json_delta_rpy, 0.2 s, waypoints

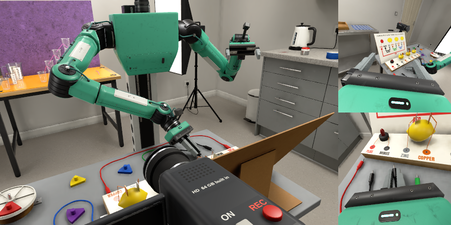R 628 41 27, 69 45 -57, 54 -84 0, 11. L 476 324 338, 85 -49 -18, -50 -86 -2, 110. Camera 1319 -284 507, -88 28 -38, 32 95 -3

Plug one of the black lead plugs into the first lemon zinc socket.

{"right": {"position": {"x": -2.3, "y": 7.2, "z": 35.2}, "rotation": {"roll": -0.7, "pitch": 0.8, "yaw": -2.3}, "grip": 0.00}, "left": {"position": {"x": -0.4, "y": -0.1, "z": 0.2}, "rotation": {"roll": 0.0, "pitch": 0.0, "yaw": -0.1}}}
